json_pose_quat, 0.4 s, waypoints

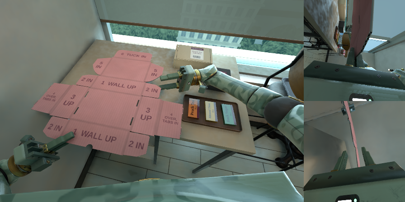R 490 -77 168, -15 99 1, 1 -1 100, 44. L 282 240 169, 48 -88 8, -10 4 99, 3. Base. Camera 113 -5 584, 57 -4 -82, -7 -100 0
{"right": {"position": [0.490, -0.077, 0.168], "rotation": [0.056, 0.053, -0.702, -0.708], "gripper": 0.044}, "left": {"position": [0.282, 0.240, 0.169], "rotation": [0.707, 0.662, 0.146, 0.204], "gripper": 0.003}, "base": [0.000, 0.000, 0.000]}

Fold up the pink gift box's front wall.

{"right": {"position": [0.483, -0.021, 0.166], "rotation": [0.060, 0.050, -0.702, -0.708], "gripper": 0.030}, "left": {"rotation": [0.709, 0.659, 0.145, 0.206], "gripper": 0.000}}
